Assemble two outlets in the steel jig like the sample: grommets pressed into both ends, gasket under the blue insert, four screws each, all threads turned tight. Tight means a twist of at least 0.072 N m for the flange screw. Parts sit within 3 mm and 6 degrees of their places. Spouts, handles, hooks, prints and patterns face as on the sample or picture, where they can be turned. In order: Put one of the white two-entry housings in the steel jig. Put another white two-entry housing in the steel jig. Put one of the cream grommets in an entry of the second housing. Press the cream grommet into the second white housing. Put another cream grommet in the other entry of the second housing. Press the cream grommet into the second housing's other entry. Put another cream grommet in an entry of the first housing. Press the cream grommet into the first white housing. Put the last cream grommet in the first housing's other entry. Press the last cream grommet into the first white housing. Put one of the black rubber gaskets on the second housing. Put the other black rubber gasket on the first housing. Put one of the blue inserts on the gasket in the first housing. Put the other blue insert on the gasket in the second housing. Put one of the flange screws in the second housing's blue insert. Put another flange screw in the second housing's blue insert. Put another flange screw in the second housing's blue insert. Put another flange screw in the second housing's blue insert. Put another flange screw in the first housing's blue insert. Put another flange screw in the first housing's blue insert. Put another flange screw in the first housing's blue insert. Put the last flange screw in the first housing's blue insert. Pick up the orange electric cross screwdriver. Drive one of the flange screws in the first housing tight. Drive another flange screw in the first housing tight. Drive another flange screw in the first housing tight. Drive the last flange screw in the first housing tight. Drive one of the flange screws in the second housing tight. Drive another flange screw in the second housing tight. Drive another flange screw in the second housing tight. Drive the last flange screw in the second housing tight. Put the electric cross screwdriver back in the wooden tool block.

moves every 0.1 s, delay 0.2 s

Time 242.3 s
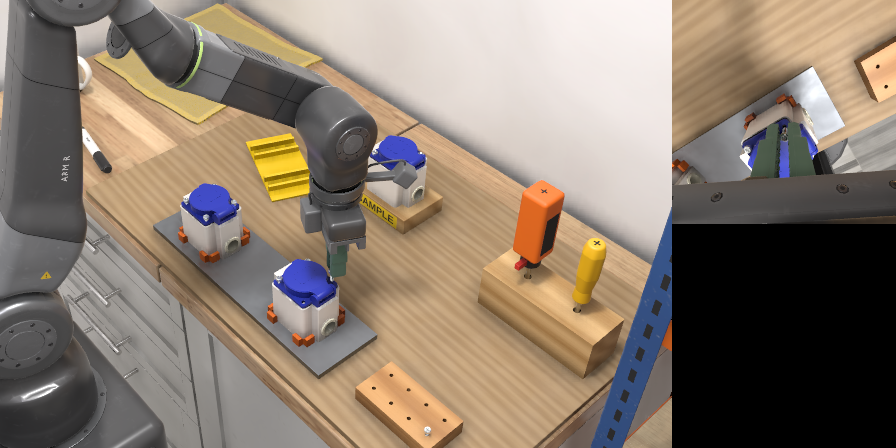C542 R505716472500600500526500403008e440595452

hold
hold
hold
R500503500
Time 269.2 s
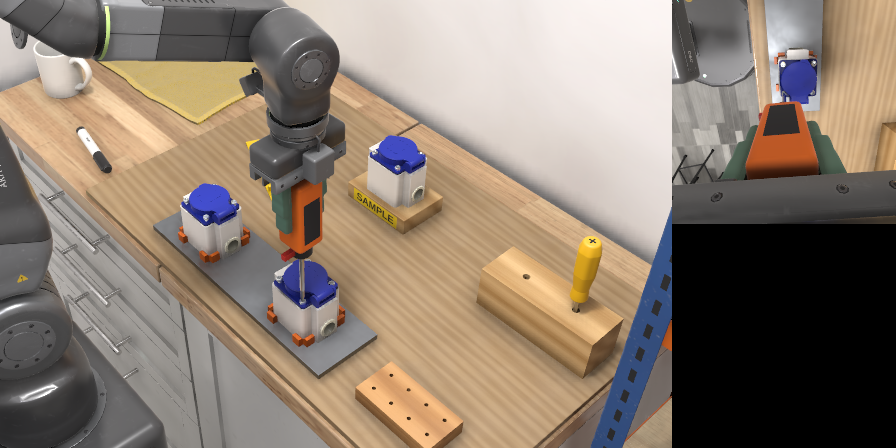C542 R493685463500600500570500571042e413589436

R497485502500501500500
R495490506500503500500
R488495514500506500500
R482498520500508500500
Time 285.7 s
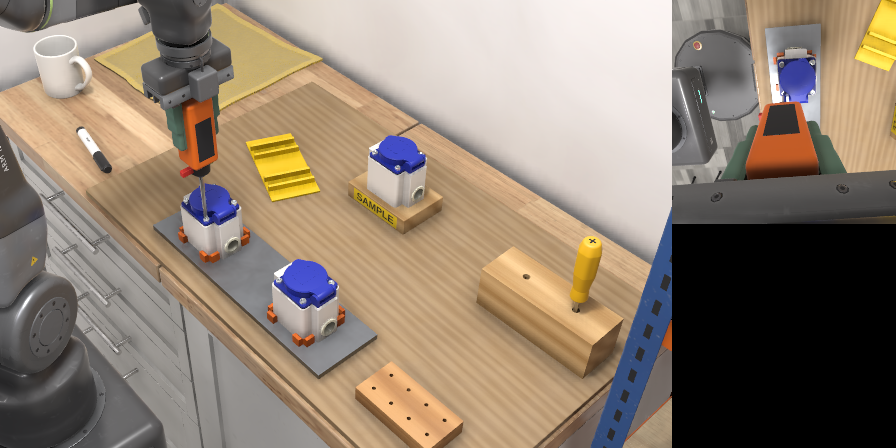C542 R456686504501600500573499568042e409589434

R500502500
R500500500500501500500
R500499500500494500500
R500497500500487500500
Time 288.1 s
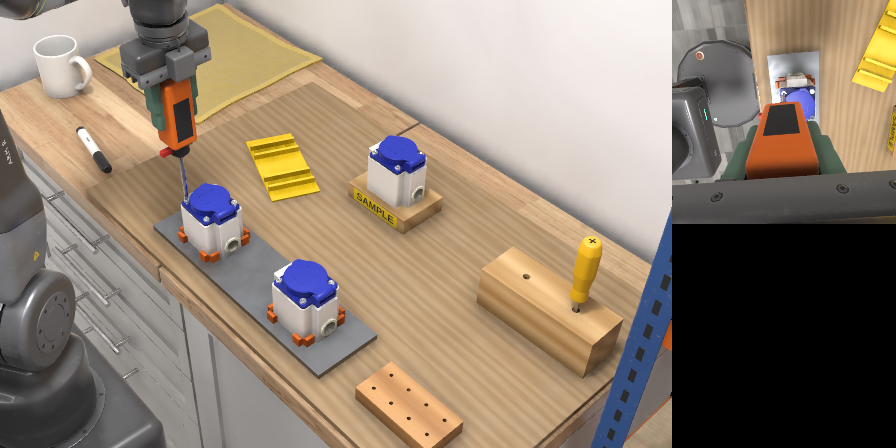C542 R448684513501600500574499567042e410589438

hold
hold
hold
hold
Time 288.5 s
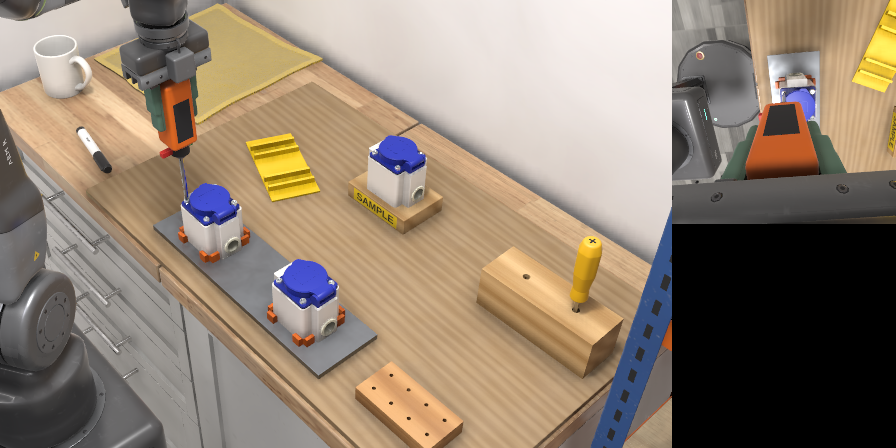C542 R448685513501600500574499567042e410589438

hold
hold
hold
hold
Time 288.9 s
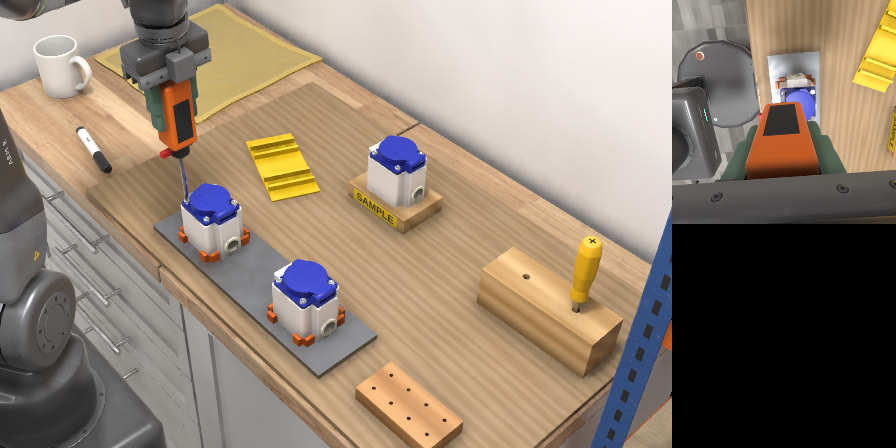C542 R448685513501600500574499567042e410589438

hold
hold
hold
hold
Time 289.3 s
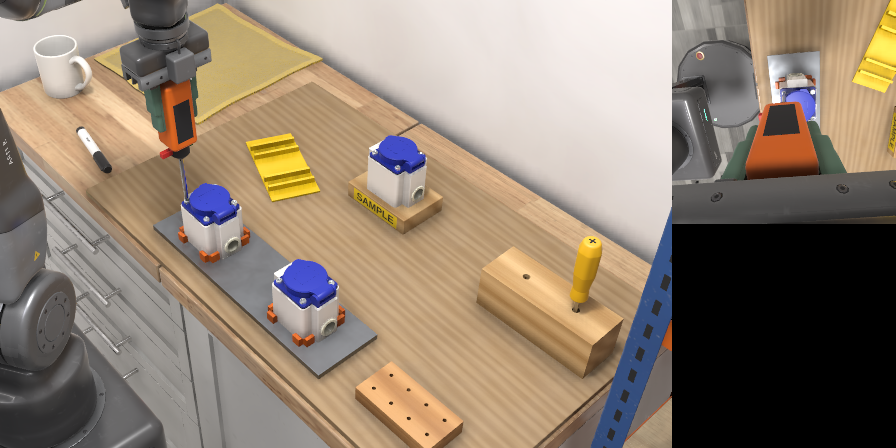C542 R448685513501600500574499567042e410589438

hold
hold
hold
hold
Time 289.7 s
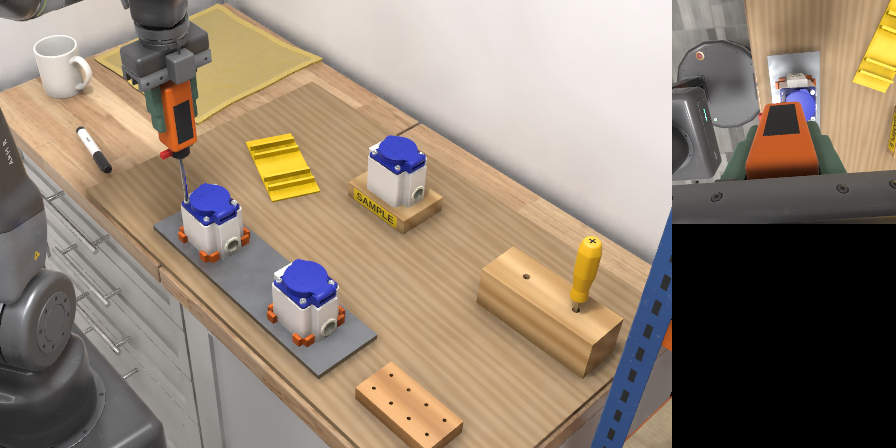C542 R448685513501600500574499567042e410589438

hold
hold
hold
hold
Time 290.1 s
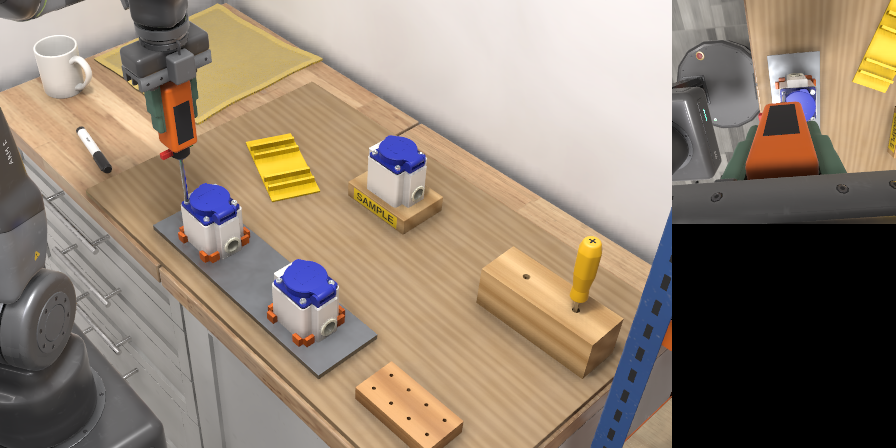C542 R448686513501600500574499567042e410589438

hold
hold
hold
hold
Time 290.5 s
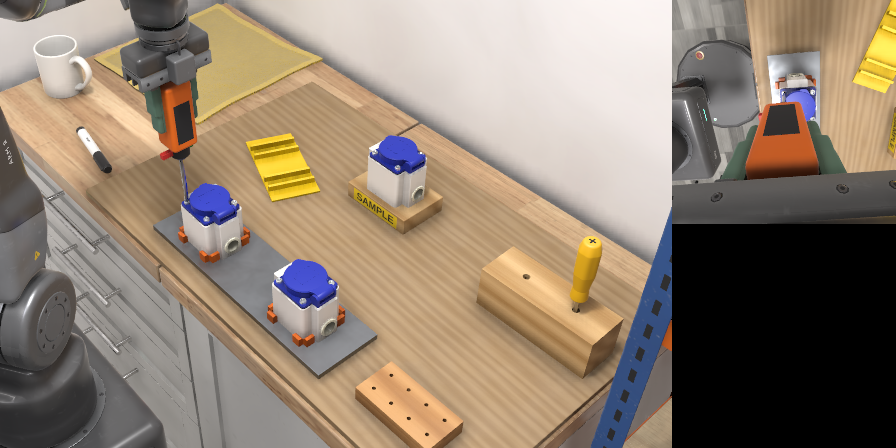C542 R448686513501600500574499568042e410589438

hold
hold
hold
hold
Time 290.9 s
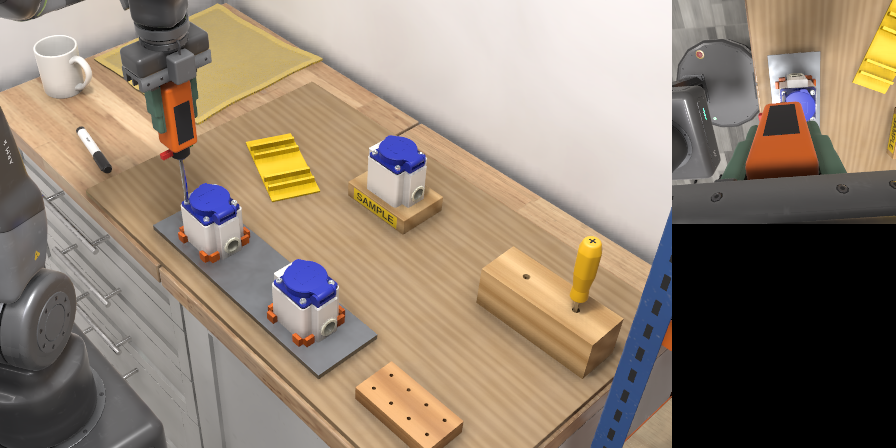C542 R448686513501600500573499568042e410589438

R500502499
R500500499501501500500
R500499499500494500500
R500497499500488500500
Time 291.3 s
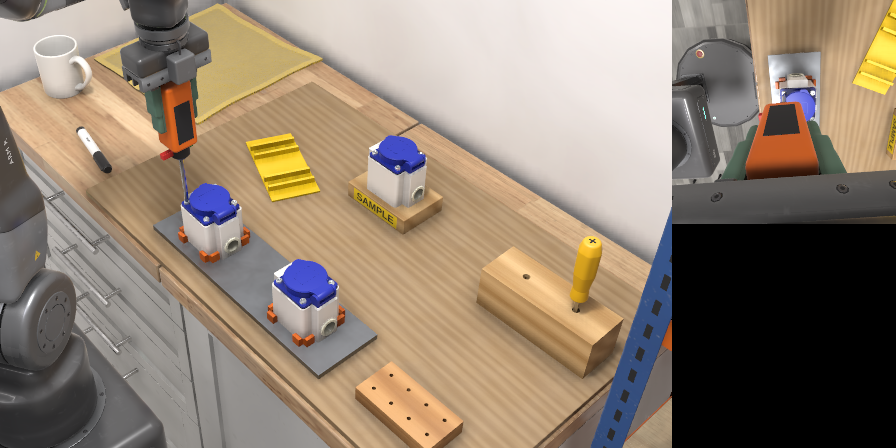C542 R448686513501600500573499569042e410589438

R500491499500490500500
R501484500
R503485501500500500500
R506490505500502500500
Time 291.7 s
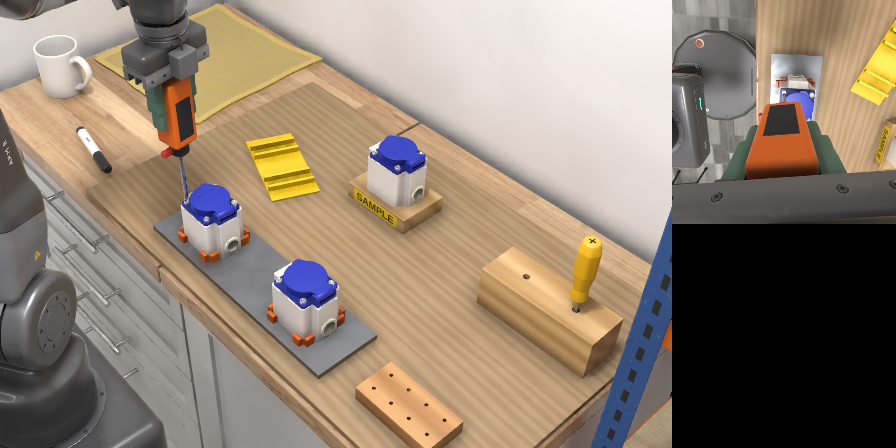C542 R448683513501600500564499577042e410589437

R513495511500506501500
R519498517500509500500
R520500517500509500500
R516501514500507500500
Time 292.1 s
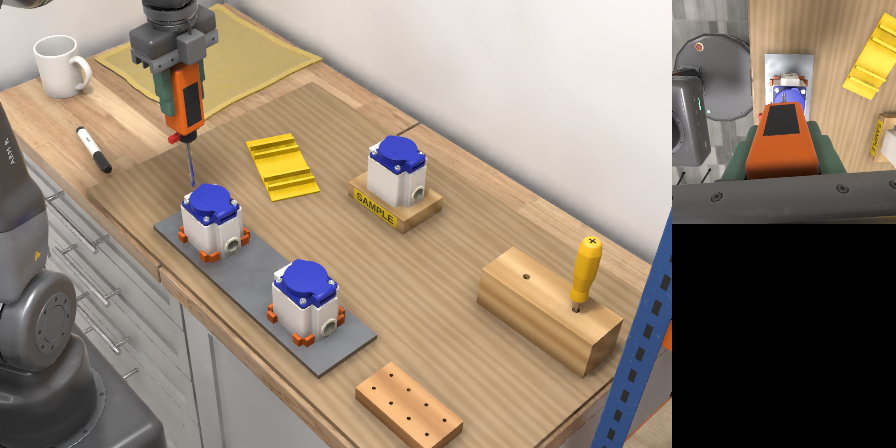C542 R452680517500600500568500573042e411589439

R509505507
R503509502
R500510500
R500509500501501500500
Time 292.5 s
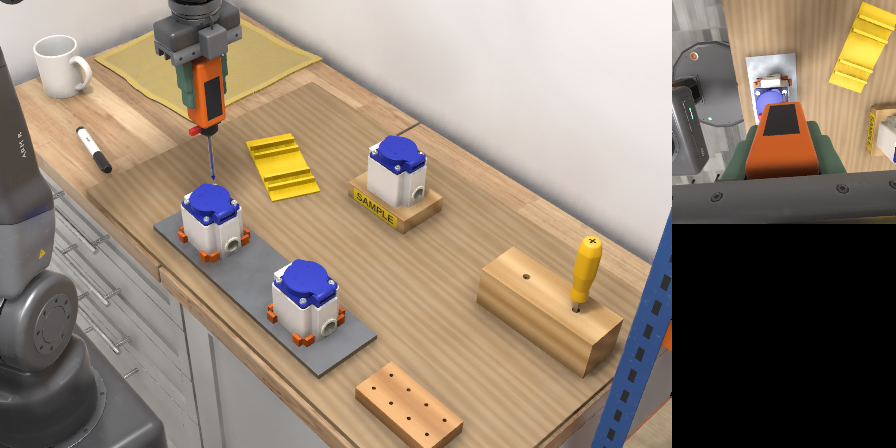C542 R458681522500600500574500568042e414590447

R500509499
R500509499
R500510500
hold
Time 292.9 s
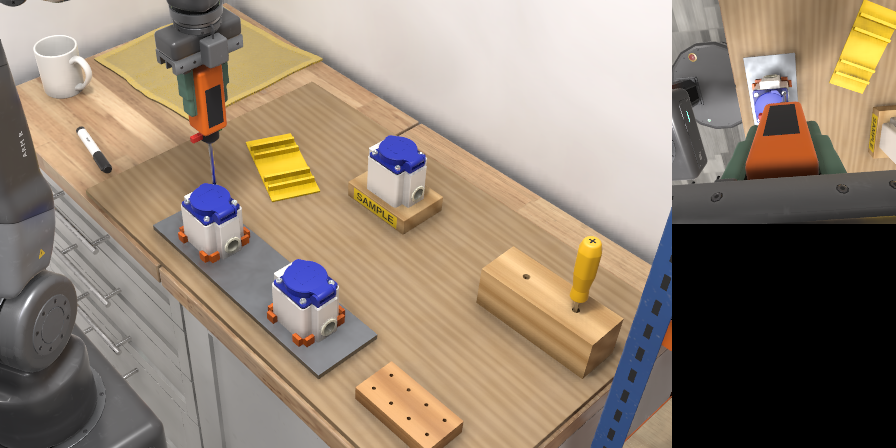C542 R458684522500600500574500567042e414590449

hold
hold
hold
hold
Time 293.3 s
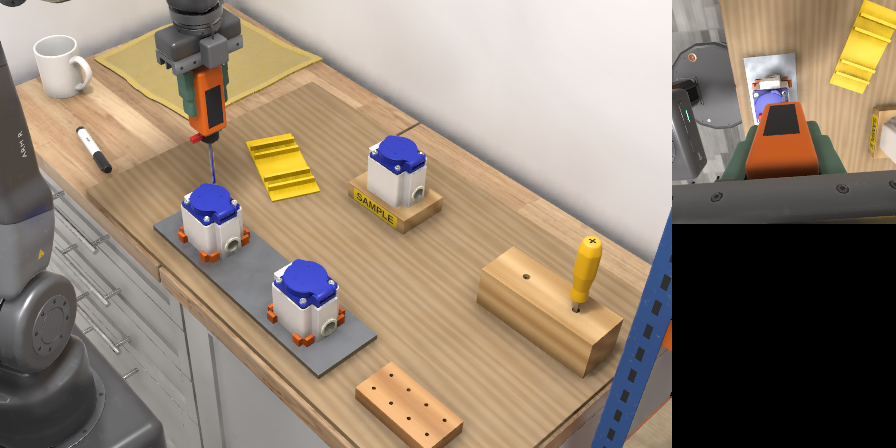C542 R458685522500600500574500567042e414590449

hold
hold
hold
hold
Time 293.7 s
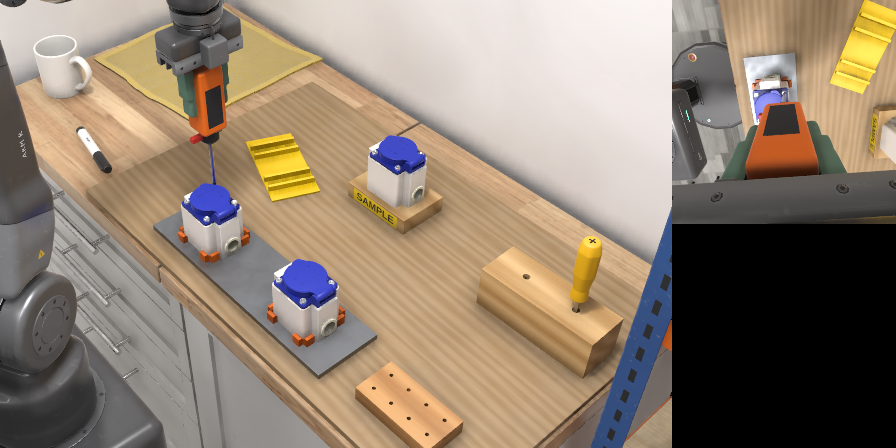C542 R458685522500600500574500567042e414590449

hold
hold
hold
hold
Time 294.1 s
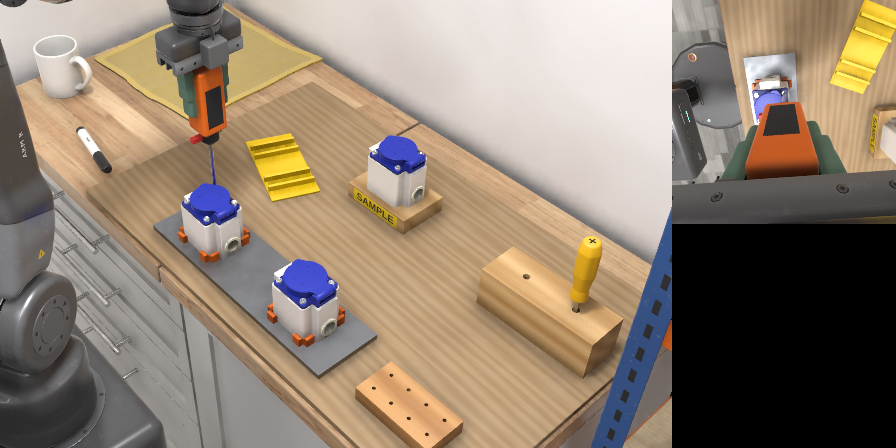C542 R458685522500600500574500567042e414590449

hold
hold
hold
hold
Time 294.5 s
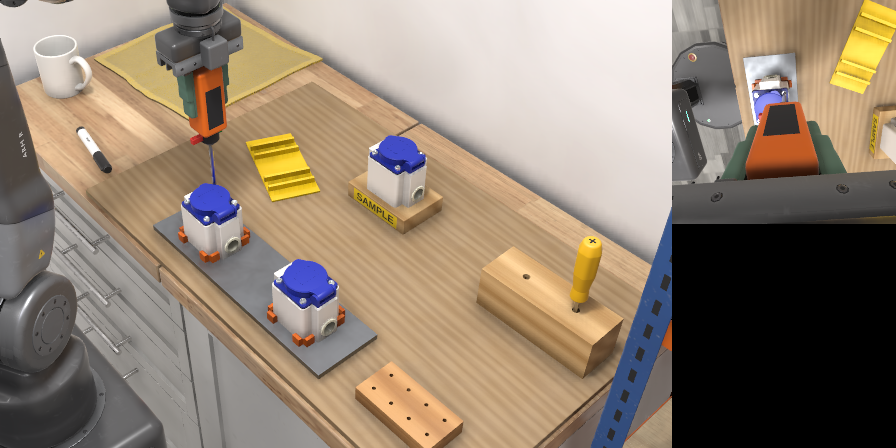C542 R458685522500600500574500567042e414590449

hold
hold
hold
hold
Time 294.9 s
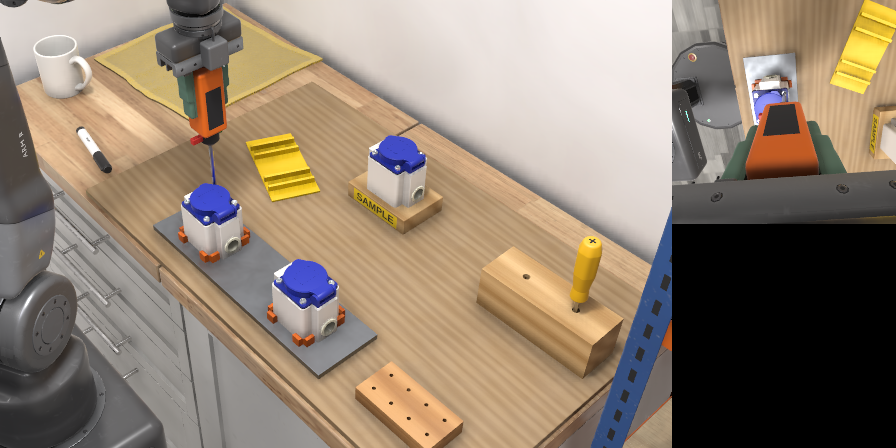C542 R458685522500600500574500567042e415590449

hold
hold
hold
hold
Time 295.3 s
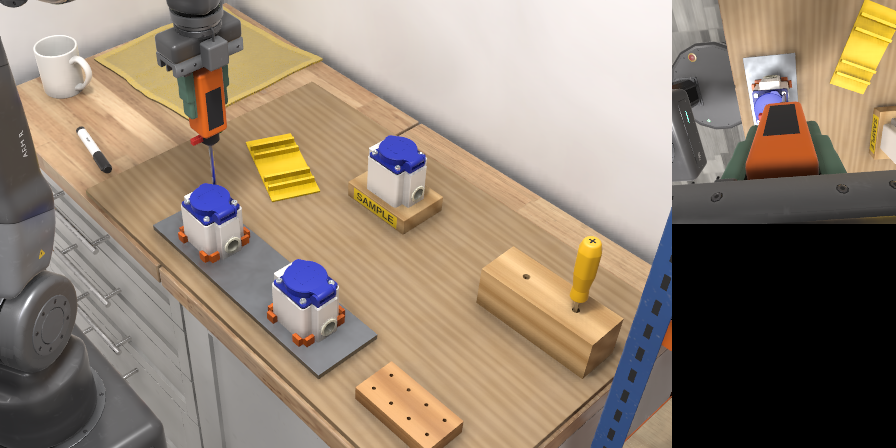C542 R458686522500600500574500567042e415590449

hold
hold
hold
hold
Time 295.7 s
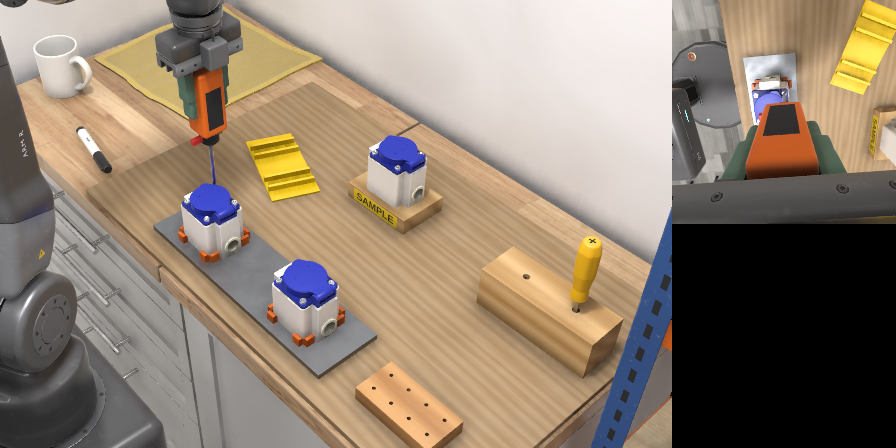C542 R458686522500600500574500568042e415590449

hold
hold
R500502500
R500499500500501500500
R500499500500494500500
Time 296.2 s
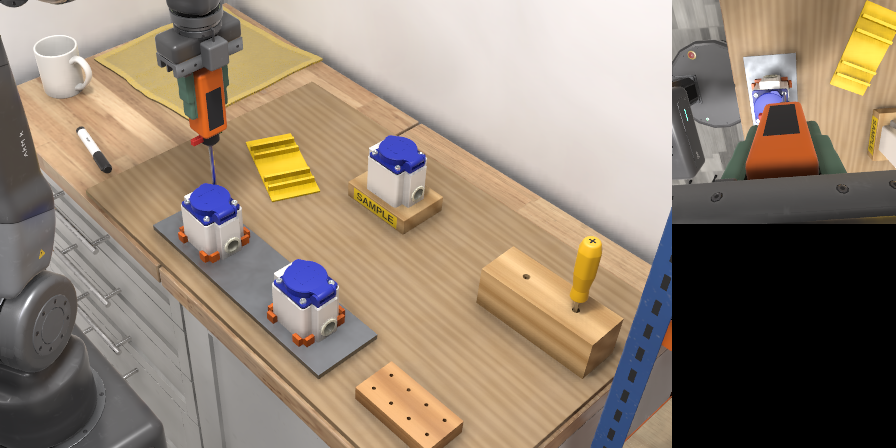C542 R458686522500600500573500568042e415590449

R500497500501487500500
R500490499501489500500
R500484499
R501485497500501500500
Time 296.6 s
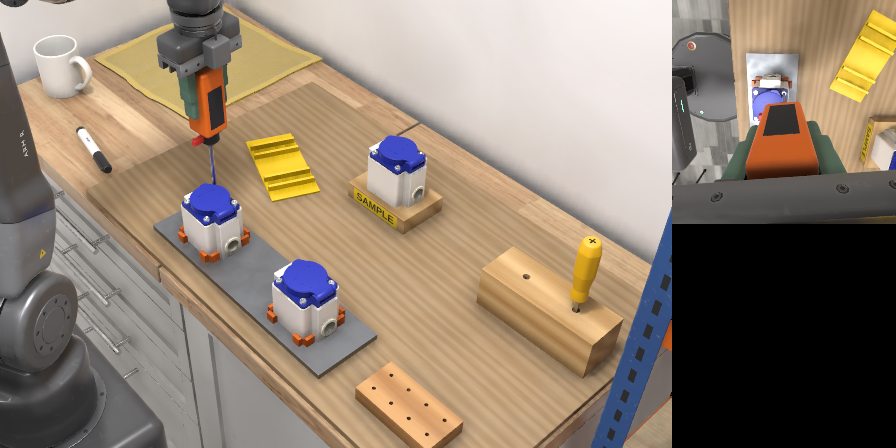C542 R458685522500600500565500576042e414590449

R505489494500503500500
R512494486500506500500
R517498479500508500500
R517500479500508500500
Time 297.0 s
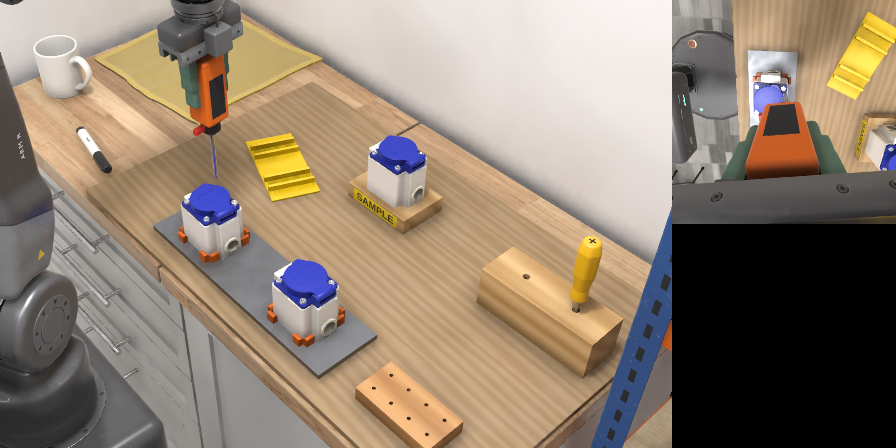C542 R459680521500600501566499576042e414589446

R513501484500507500500
R508505490
R503509495499502500500
R501511499
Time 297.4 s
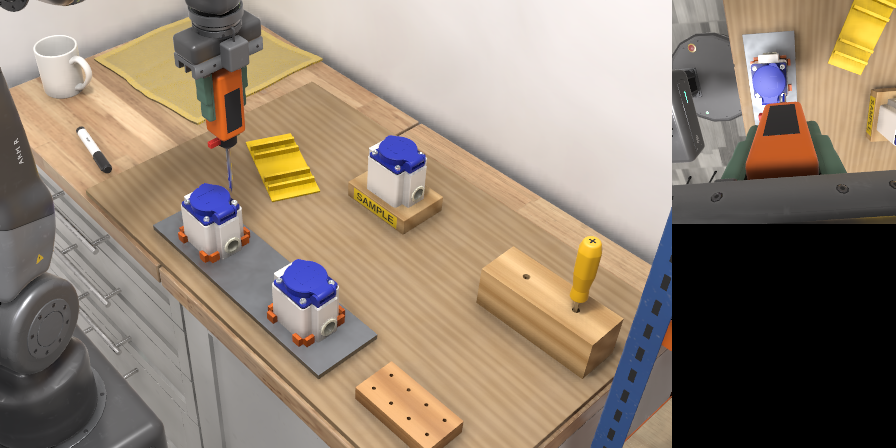C542 R466681513500600501574500568042e414589443

R500510500
R499509499
R499508499
hold
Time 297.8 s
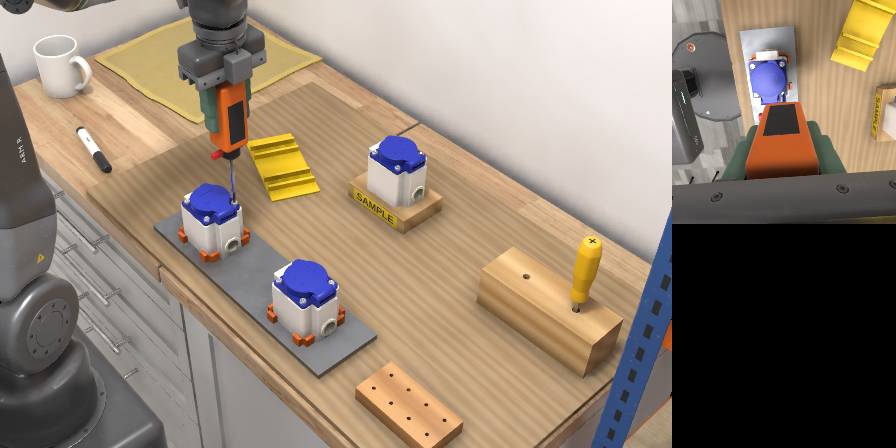C542 R466685512500600500574500567042e415589445

R500509500500500500500
hold
hold
hold
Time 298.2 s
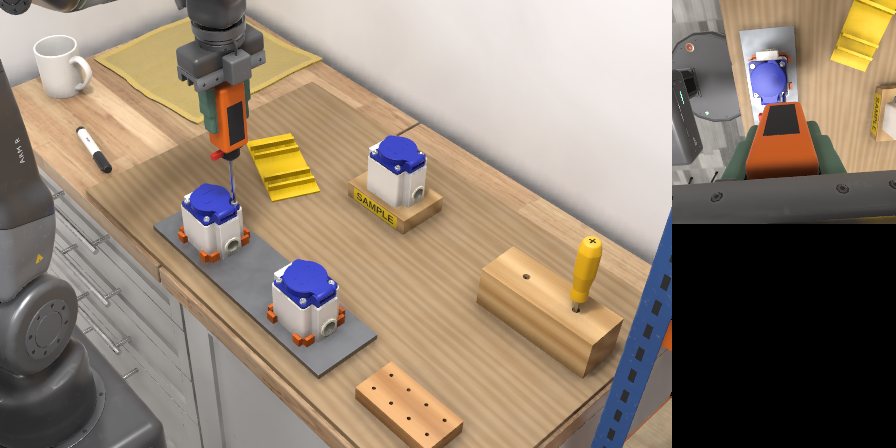C542 R466685512500600500574500567042e415589445

hold
hold
hold
hold
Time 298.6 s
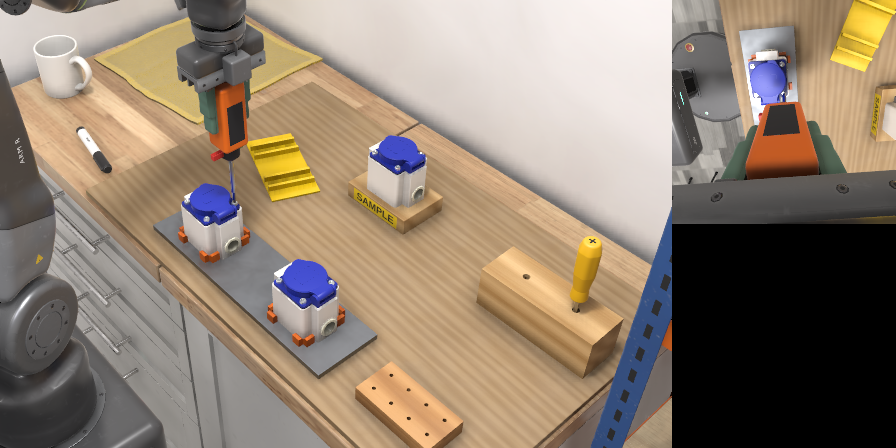C542 R466685512500600500574500567042e415589445

hold
hold
hold
hold
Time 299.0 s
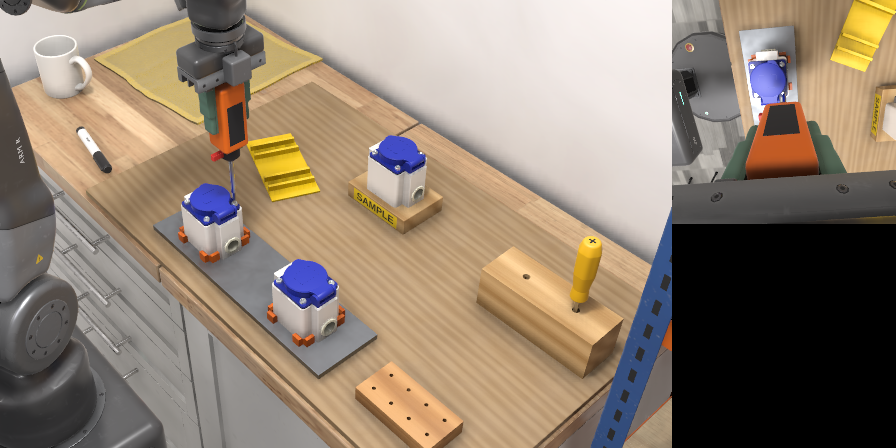C542 R466685512500600500574500567042e415589445

hold
hold
hold
hold
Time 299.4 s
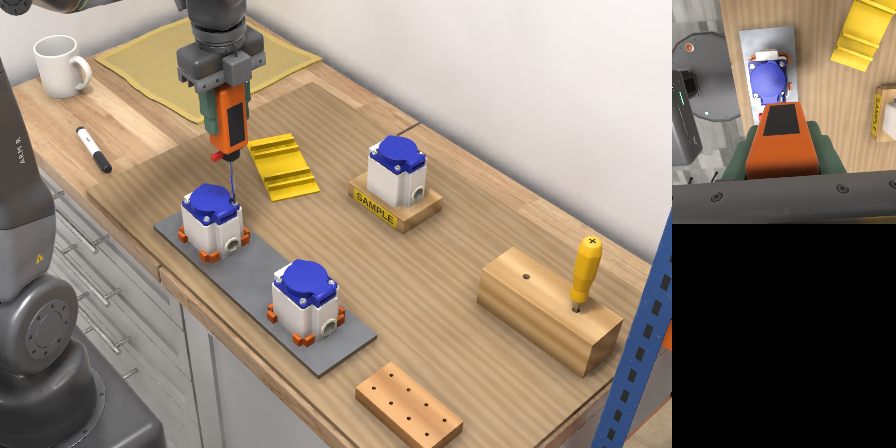C542 R466685512500600500574500567042e415589445

hold
hold
hold
hold
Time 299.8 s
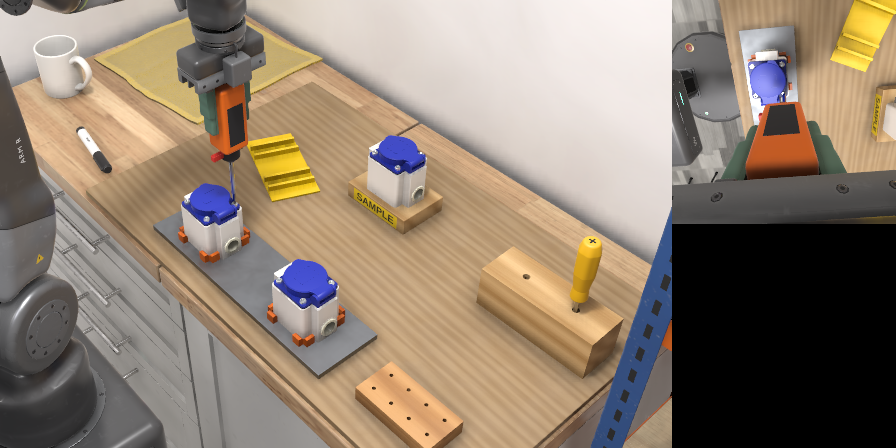C542 R466685512500600500574500567042e415589445

hold
hold
hold
hold
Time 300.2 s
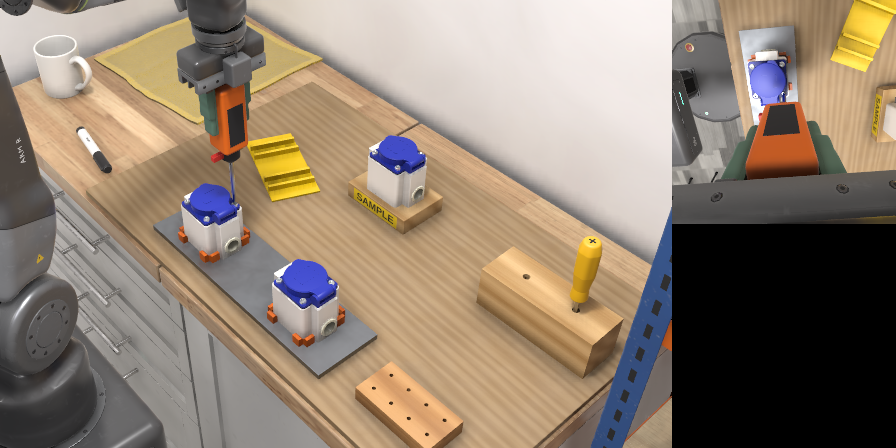C542 R466686512500600500574500567042e415589445

hold
hold
hold
hold
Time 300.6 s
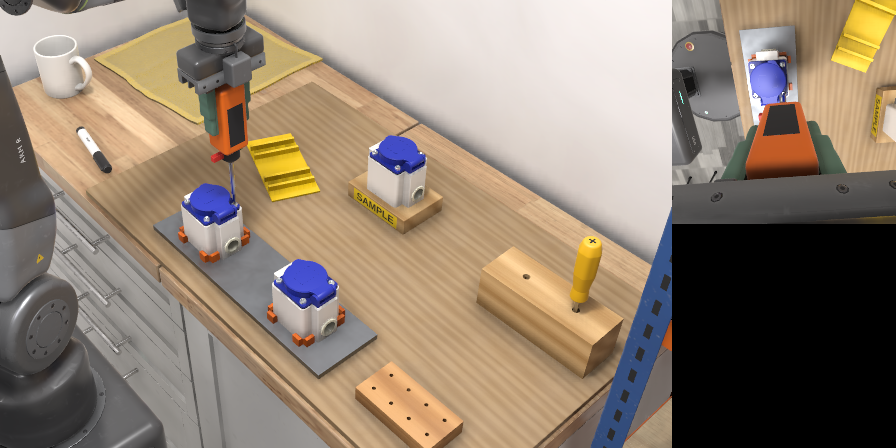C542 R466686512500600500573500568042e415589445

hold
R500502500
R500499500500501500500
R500499500500494500500
R500497499500487500500
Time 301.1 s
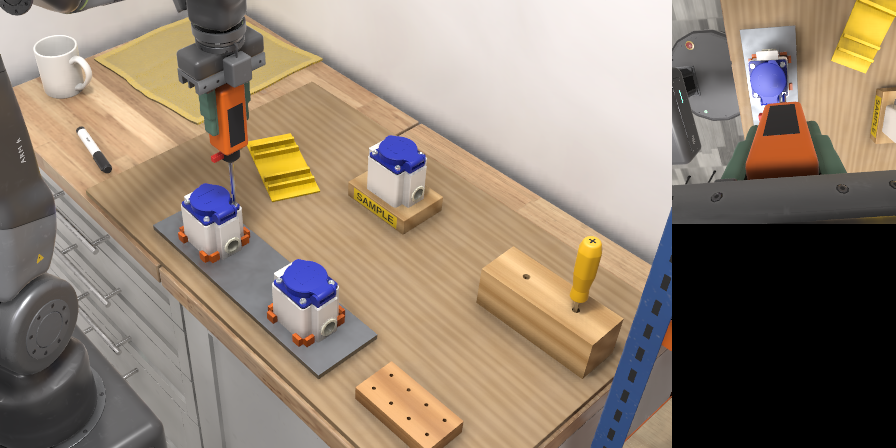C542 R466686512500600500573500569042e415589445

R500487499500490500500
R501476499
R507471497
R515473495
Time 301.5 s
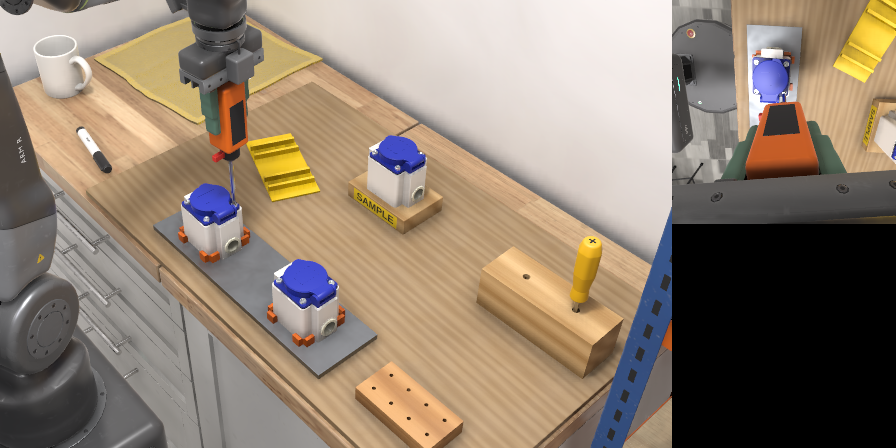C542 R466684512500600500564500577042e414589445

R527482491500501500500
R537492488
R545499486500502500500
R549501484500502500500
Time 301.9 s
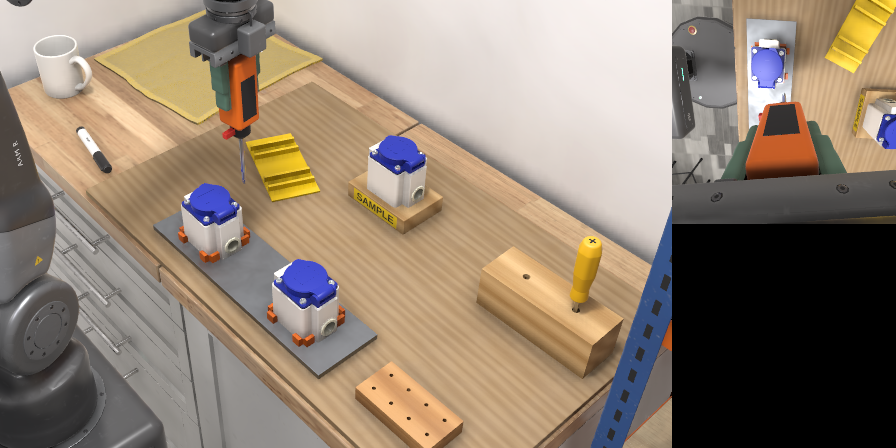C542 R471674511500600500564500577042e415589443

R550501484500502499500
R550500484500502499500
R550500484500502499500
R550500483500502500500
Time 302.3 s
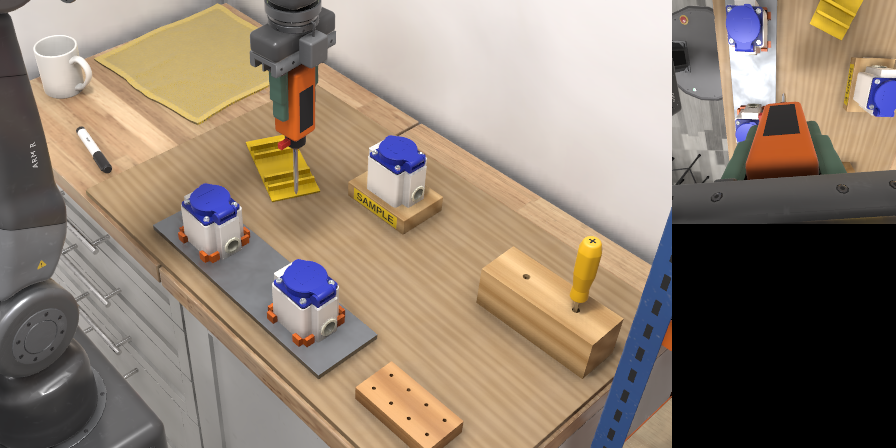C542 R493674504500600500566500575042e423591449

R550500483500502500500
R550500484500502499500
R550500484500502499500
R549500484500502499500
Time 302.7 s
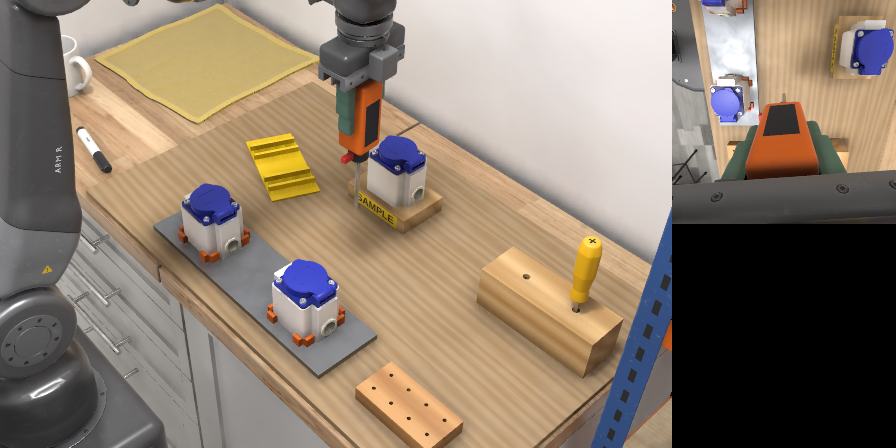C542 R515674497499600500568500573042e435594455

R549500484500503499500
R549500484
R549500484500502500500
R549500484500502500500
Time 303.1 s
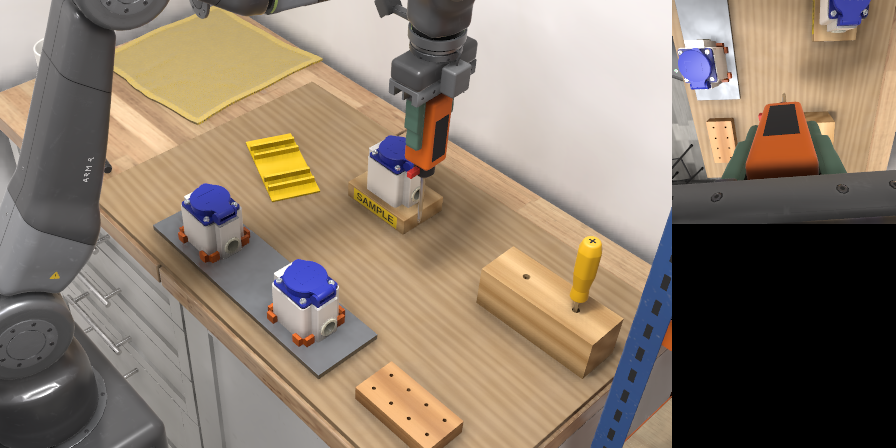C542 R536675491500600500571500571042e451600459

R549500484500502499500
R546501485500502499500
R539506487
R530512490500501500500
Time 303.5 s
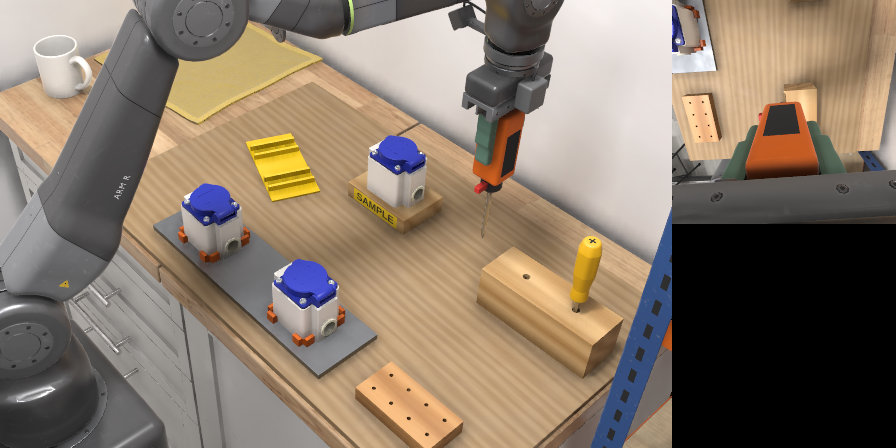C542 R555675485499600500572500569042e468610461

R517517495
R506519498500501499500
R500512500
hold
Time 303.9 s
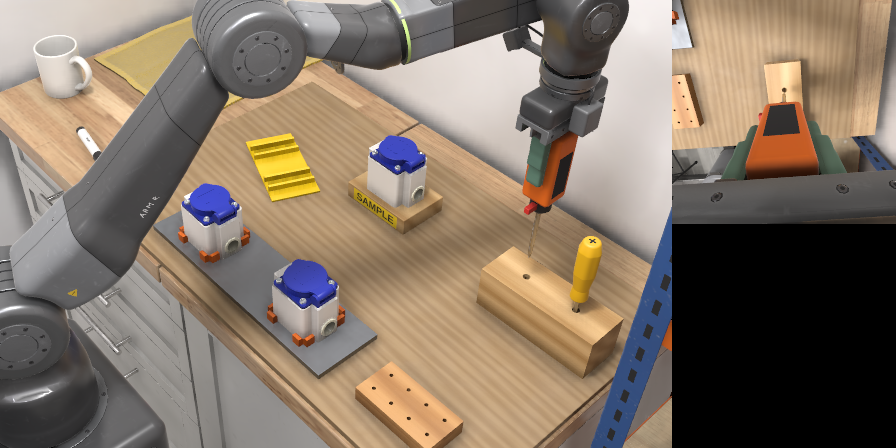C542 R572681479499600500574500567042e481621461

R498498500
hold
R498499500
R497503500
R496508500
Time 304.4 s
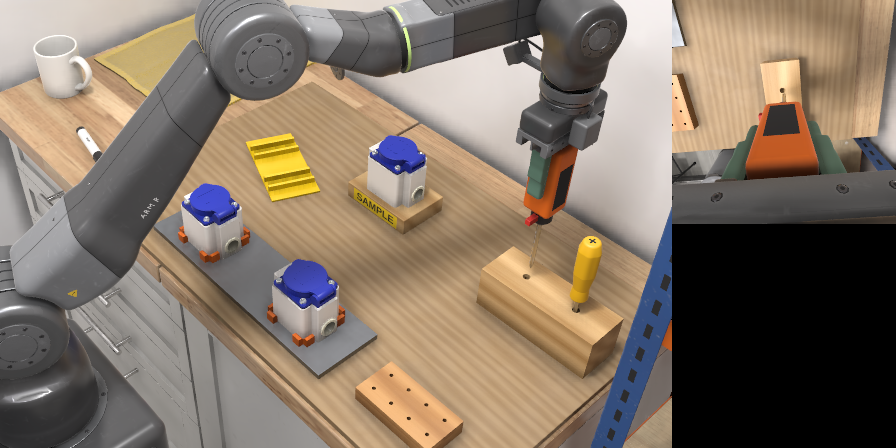C542 R572684479500600500574500567042e481621462

R497508500
R498507500
R498506500
R498505500
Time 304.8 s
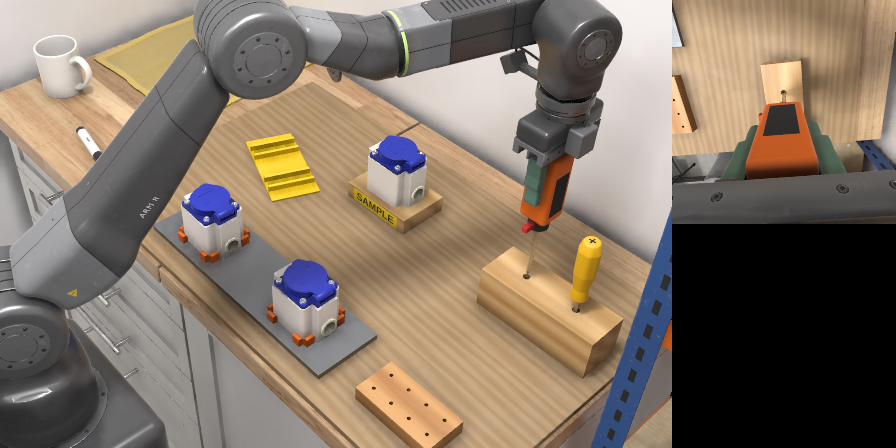C542 R572688479500600500574500567042e481621461

R498502500
hold
hold
hold
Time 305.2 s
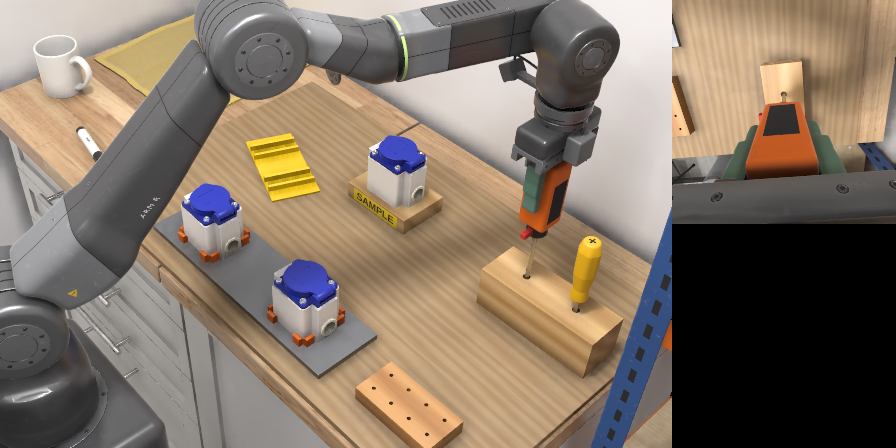C542 R572690479500600500574500567042e481621462

hold
R498497500
R497497501
R497497501
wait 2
R498507500
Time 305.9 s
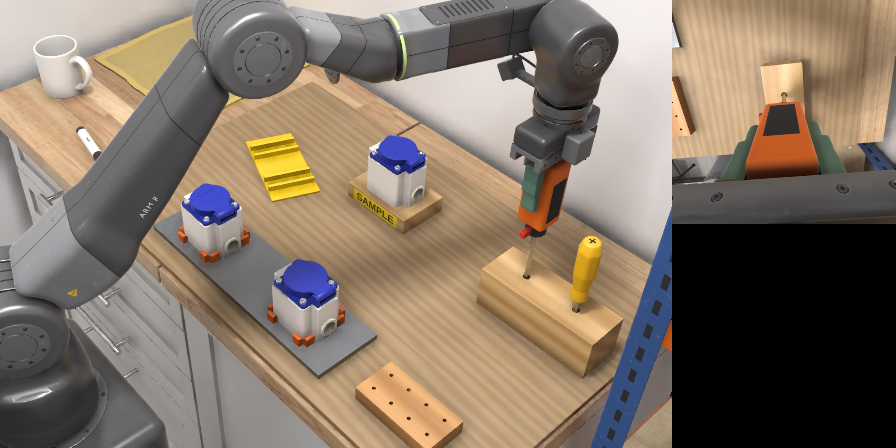C542 R571690479500600500574500567042e480620462

R498516500
R498522500
R498523500
R498521500
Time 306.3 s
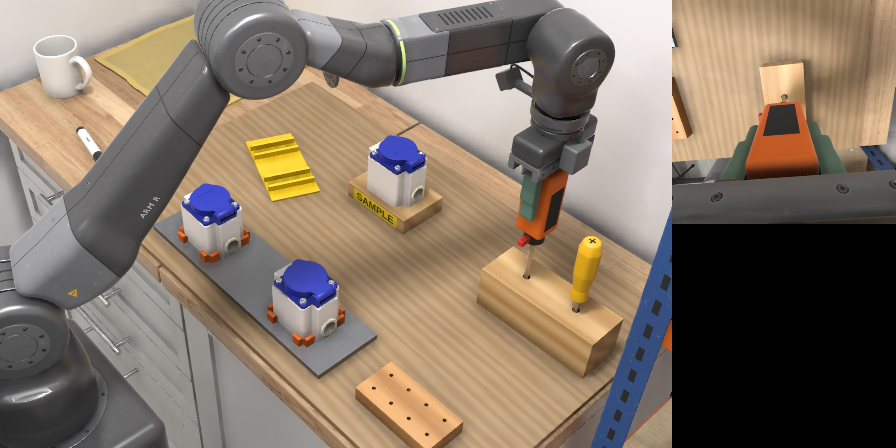C542 R571695479500600500574500567042e481621462

R498516500
R498509500
R498503501500500500526
hold
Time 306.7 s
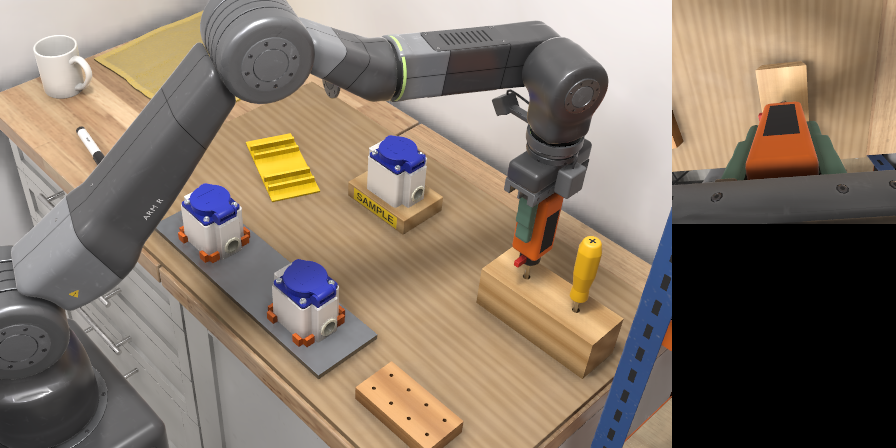C542 R571704479500600500574500567042e482622462

hold
hold
hold
hold
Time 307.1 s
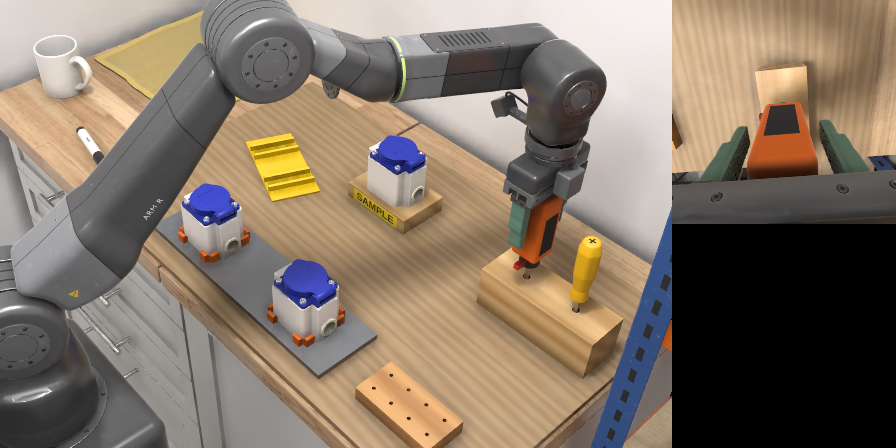C542 R571704479500600500574500567068e482623463

hold
R499487500
R499472500
R498457499
R497451499500500500540
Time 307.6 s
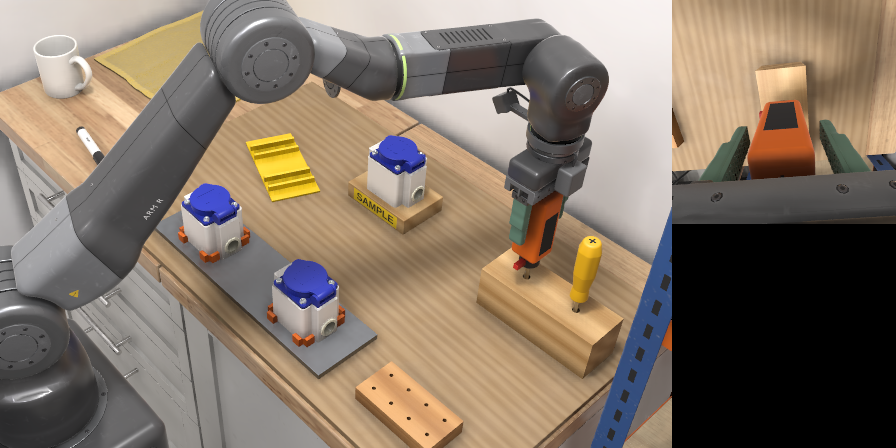C542 R571701479500600500574500567068e482622462

R493453498500500500540
R486461497500500500540
R473473493500500500540
R461483490500500500526
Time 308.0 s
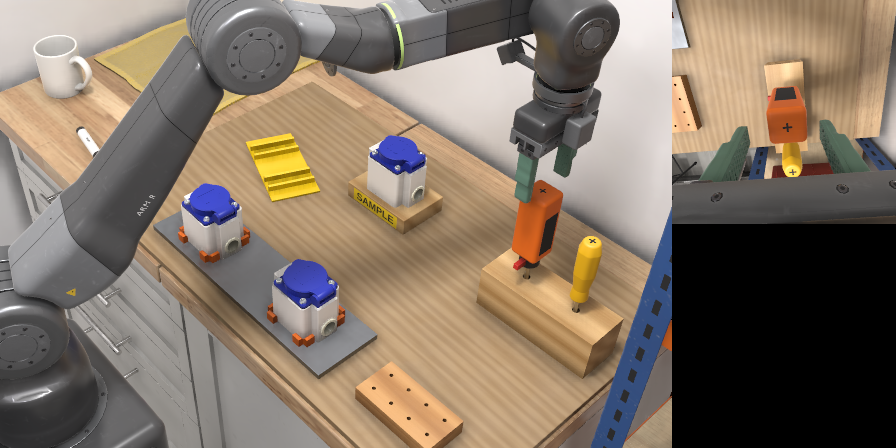C542 R570684479500600500574500567068e479619461

R452489487
R450492486
R457494488
R468496492
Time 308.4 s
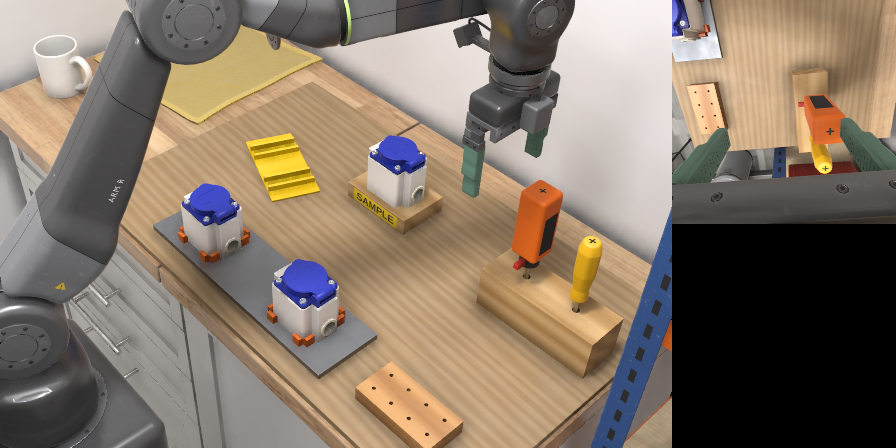C542 R553675474501600500574499567110e465607456

R483498496
hold
hold
hold
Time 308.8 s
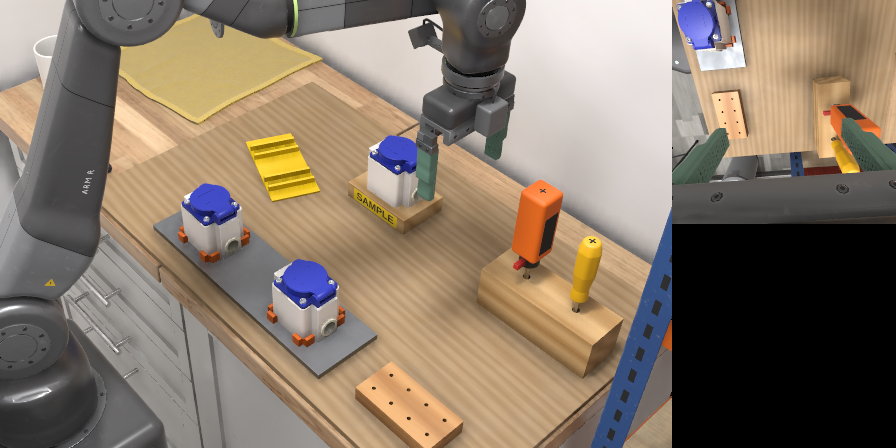C542 R542674471501600500574499567110e453599452

R498499499
hold
hold
hold
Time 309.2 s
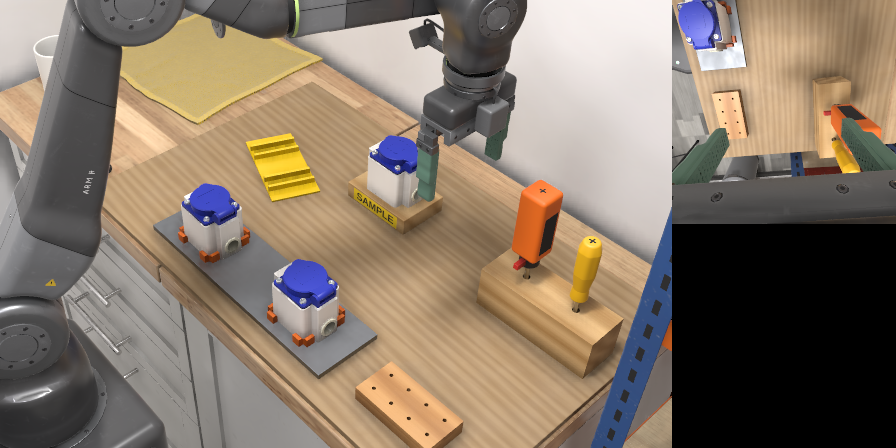C542 R542674471500600500574500567110e453600452

hold
hold
hold
hold
